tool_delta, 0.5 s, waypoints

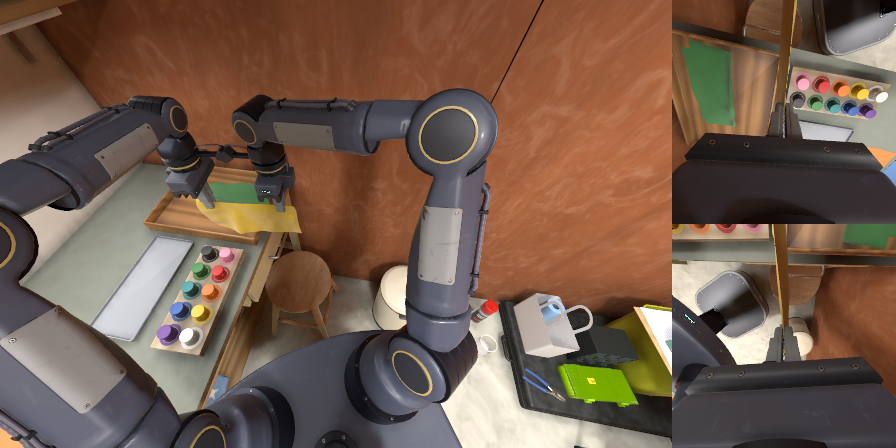R -136 460 402, 0 100 0, 6 0 100, 2. L -314 459 413, 0 100 0, -6 0 -100, 2. Base. Camera 674, 0 80 60, 100 0 0

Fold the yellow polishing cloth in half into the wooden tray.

R500500500500500500498 L499500500500500500498 B504500473
